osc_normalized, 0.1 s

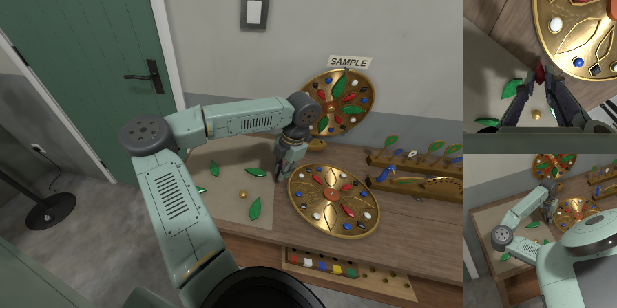R 660 34 836, 0 0 -100, -61 -79 0, 18. Base. Camera 231 33 1307, 65 29 -70, 41 -91 0

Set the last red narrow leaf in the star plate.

[-0.042, -0.127, -0.001, -0.005, 0.004, -0.023, 0.86, 0.000, 0.000, 0.000]
